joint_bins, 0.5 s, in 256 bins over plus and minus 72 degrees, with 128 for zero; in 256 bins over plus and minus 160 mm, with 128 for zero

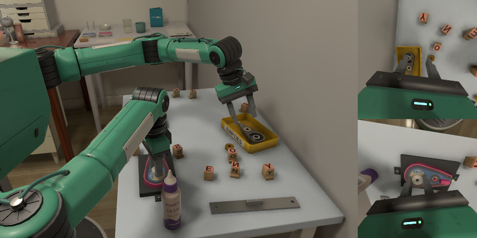R joints 89 11 -87 96 -91 93 -134, 522 61 52, 1 0 -100, -64 77 0, 28. L joints 92 40 -80 82 77 -86 -26, 747 258 133, 34 -2 -94, -87 -39 -31, 48. Torso joints 467. Base. Camera 734 -500 560, -21 84 -51, 97 24 -2

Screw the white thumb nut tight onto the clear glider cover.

127 128 129 128 128 129 231 0 128 128 128 128 128 128 128 112 128 128 128 128
